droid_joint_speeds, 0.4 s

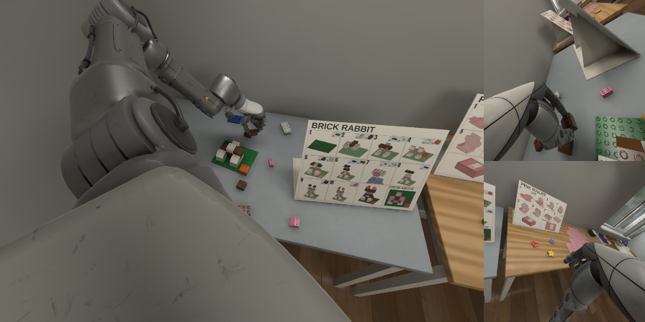R joints 23 47 -4 126 40 -100 34, 589 -381 355, 0 0 -100, 100 -2 0, 104, tips 9 -10 133, 25 112 135, 7 113 135, -11 113 131. L joints 29 87 -84 93 22 5 56, 493 547 90, -1 0 -100, -91 42 1, 14, tips 15 -30 134, 18 -71 135, 7 -49 68, -11 -47 60. Torso joints 829. Base. Head 55 55. Camera 96 60 767, 33 47 -82, 82 -57 0

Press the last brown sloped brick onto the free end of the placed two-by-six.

[0.00, 0.00, 0.00, 0.00, 0.00, 0.00, 0.00, 0.00, 0.000, 0.000, 0.000, 0.000, 0.000, 0.000, 0.000, 0.000, 0.000, 0.000, 0.000, 0.000, -0.87, -0.12, 1.12, 0.44, -0.27, -0.89, 0.51, 1.00, 0.003, 0.000, 0.002, 0.000, 0.000, 0.000, 0.000, 0.000, 0.000, 0.000, 0.000, 0.000, 0.000, 0.000, 0.000, 0.000, 0.00, 0.00]
